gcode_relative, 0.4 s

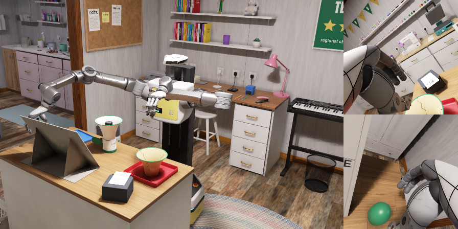R 794 -512 113, -1 -1 -100, 81 -59 -1, 68, tips 12 8 133, 26 93 135, 7 93 136, -11 43 71. L 625 188 298, 49 9 -87, -85 -15 -50, 32, tips 15 -26 134, 25 -75 135, 7 -75 135, -11 -76 131. Base. Camera 2044 1039 881, -84 -43 -33, -46 88 3

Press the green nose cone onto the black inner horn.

T1 G91 G1 X0.0 Y-0.4 Z-11.9 A0.2 B0.1 C0.1 S69.0
T2 G91 G1 X-0.2 Y0.3 Z0.1 A0.0 B0.0 C0.0 S32.5
